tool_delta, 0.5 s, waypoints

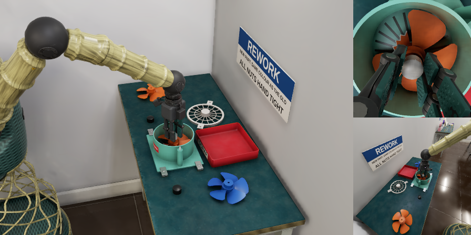R -12 941 1218, 0 100 -1, 70 1 72, 26. Camera 1025, 0 58 82, 100 0 0

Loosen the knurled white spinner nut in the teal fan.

R497499501500500371496
